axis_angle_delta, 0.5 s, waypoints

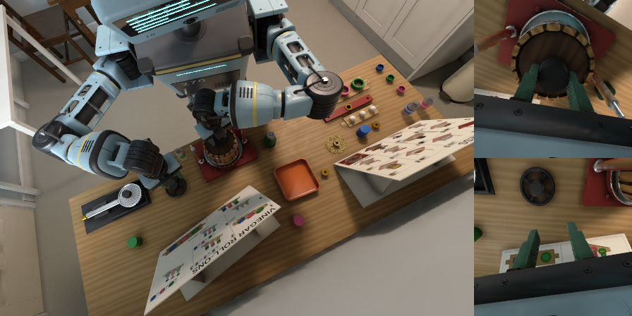R 477 -169 175, 1 0 -100, -48 88 0, 42. L 344 2 145, 0 0 -100, -44 90 0, 41. Base. Camera 706 65 851, -36 -1 -93, 19 98 -9

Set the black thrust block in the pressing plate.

right position: 0.0 0.0 0.0
left position: 0.0 0.0 -0.7; rotation: -0.73 -0.67 0.12 0.1; gripper: 3.1
base: 0.0 0.0 0.0
